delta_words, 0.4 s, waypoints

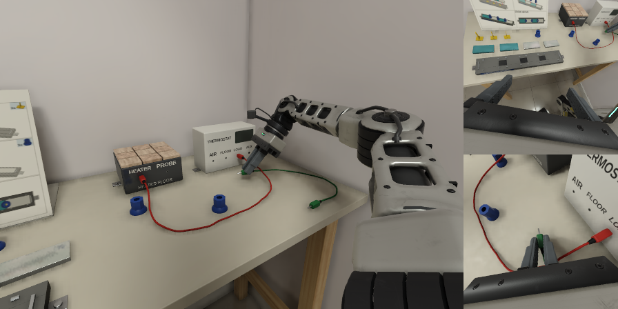R 47 257 590, -58 80 -16, -25 1 97, 12. L -303 71 -98, -15 68 72, 98 3 18, 110. Base. Head -52 20. Camera 296, 0 34 94, 100 0 0

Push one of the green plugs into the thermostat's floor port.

R left 23 up 1 away 11 tipaway 1 cw 29 tipright 2 close 12 L right 0 B500500500 E500500
